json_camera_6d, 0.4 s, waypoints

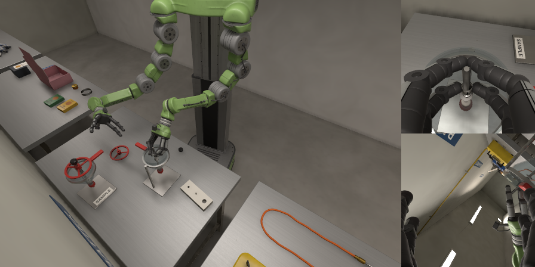R -477 -18 1095, 52 61 -60, 67 14 73, 126, tips 19 -74 147, 18 74 147, -18 74 147, -18 -74 147. L -234 98 1054, -36 93 -3, -88 -33 35, 0, tips 19 6 146, 18 -8 146, -18 -14 147, -18 12 147. Base. Camera 1073, -4 -68 -73
{"right": {"position": [-0.477, -0.018, 1.095], "rotation": [-0.526, 0.779, 0.340, 0.673, 0.138, 0.727], "gripper": 0.126, "thumb": [0.019, -0.074, 0.147], "index": [0.018, 0.074, 0.147], "middle": [-0.018, 0.074, 0.147], "ring": [-0.018, -0.074, 0.147]}, "left": {"position": [-0.234, 0.098, 1.054], "rotation": [-0.318, -0.157, -0.935, -0.876, -0.328, 0.353], "gripper": 0.000, "thumb": [0.019, 0.006, 0.146], "index": [0.018, -0.008, 0.146], "middle": [-0.018, -0.014, 0.147], "ring": [-0.018, 0.012, 0.147]}, "base": [0.000, 0.000, 0.000]}

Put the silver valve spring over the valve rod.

{"right": {"position": [-0.477, -0.018, 1.095], "rotation": [-0.526, 0.779, 0.339, 0.673, 0.138, 0.727], "gripper": 0.126, "thumb": [0.019, -0.074, 0.147], "index": [0.018, 0.074, 0.147], "middle": [-0.018, 0.074, 0.147], "ring": [-0.018, -0.073, 0.147]}, "left": {"position": [-0.234, 0.098, 1.053], "rotation": [-0.318, -0.157, -0.935, -0.876, -0.328, 0.353], "gripper": 0.026, "thumb": [0.019, 0.021, 0.146], "index": [0.018, -0.021, 0.147], "middle": [-0.018, -0.020, 0.146], "ring": [-0.018, 0.021, 0.146]}, "base": [0.000, 0.000, 0.000]}
